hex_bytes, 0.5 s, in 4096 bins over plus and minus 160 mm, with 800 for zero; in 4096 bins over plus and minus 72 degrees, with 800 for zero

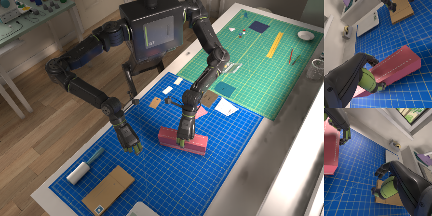R -169 965 573, 0 100 1, 58 1 -81, 36, tips 15 21 124, 24 72 125, 6 72 125, -10 41 66, -21 39 59. L 52 1012 643, 6 99 15, 30 -16 94, 49, tips 15 -13 124, 24 -77 125, 6 -77 125, -10 -43 56, -22 -41 51. Base. Camera 1102, -4 77 63, 100 5 0

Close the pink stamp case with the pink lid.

8008008008008008009FA8008008008008008008008008008008008008008008007EA84F8B48E883880EA2A800800800800800800800800800800800800800800800800800800
